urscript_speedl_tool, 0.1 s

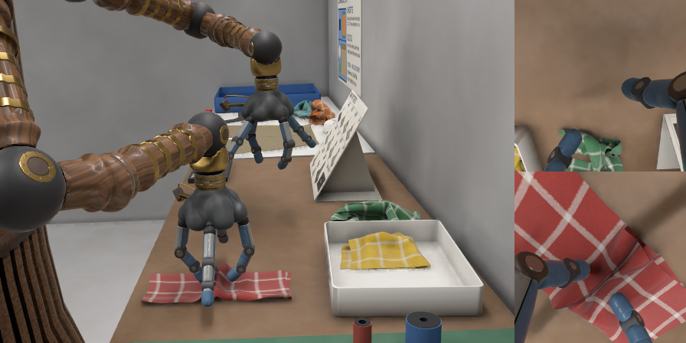R -101 490 1076, 1 100 0, 100 -1 -4, 40, tips 0 -30 179, 146 0 157, 0 29 179, -145 0 158. L 18 358 1467, 1 100 -1, -61 1 79, 70, tips 0 45 179, 146 0 158, 0 -45 179, -146 0 157. Base. Camera 522, -1 26 97, 100 4 0

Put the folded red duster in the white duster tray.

speedl(in_tool([-0.007, 0.001, 0.004, 0.00, 0.00, 0.00]), a=5) # right
rq_move(206) # right
set_thumb([0.000, 0.021, 0.000]) # right
set_index([0.000, 0.000, 0.000]) # right
set_middle([0.000, -0.017, -0.002]) # right
set_ring([0.000, 0.000, 0.000]) # right
speedl(in_tool([0.000, 0.000, 0.000, 0.00, 0.00, 0.00]), a=5) # left
rq_move(163) # left
set_thumb([0.000, 0.000, 0.000]) # left
set_index([0.000, 0.000, 0.000]) # left
set_middle([0.000, 0.000, 0.000]) # left
set_ring([0.000, 0.000, 0.000]) # left
set_base([0.000, 0.000, 0.00])
